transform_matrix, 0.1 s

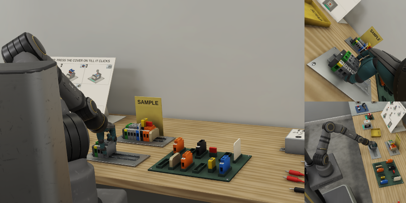R 581 85 38, 18 -1 -98, 95 -25 18, 34, tips 11 8 105, 13 72 105, 6 37 54. Base. Camera -842 -444 555, 94 25 -24, 24 -97 -7
matrix: 0.253 0.950 0.185 0.581 0.967 -0.255 -0.014 0.085 0.034 0.182 -0.983 0.038; gripper: 0.034; thumb: 0.011 0.008 0.105; index: 0.013 0.072 0.105; middle: 0.006 0.037 0.054
base: 0.000 0.000 0.000

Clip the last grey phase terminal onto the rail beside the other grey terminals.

matrix: 0.248 0.952 0.181 0.581 0.968 -0.250 -0.015 0.089 0.031 0.179 -0.983 0.024; gripper: 0.020; thumb: 0.017 0.054 0.089; index: 0.018 0.027 0.089; middle: 0.006 0.037 0.052
